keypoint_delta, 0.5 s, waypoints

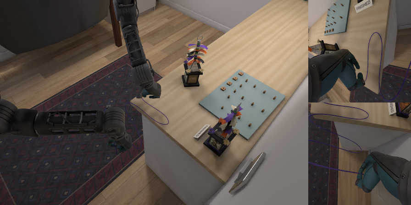R -165 771 362, -59 80 -11, 79 60 13, 0, tips 18 38 106, 19 50 107, 7 45 63, -11 43 55. L -29 746 625, -42 85 31, -91 -40 -15, 6, tips 18 -32 106, 18 -62 108, 6 -44 74, -10 -40 66. Base. Camera 1612, 1 79 62, 100 -1 0

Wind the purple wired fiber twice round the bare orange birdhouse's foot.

R500500500t500509495i502491494m500500500r500500500 L464508532566541429567524459t500500500i500500500m500500500r500500500 B500500500
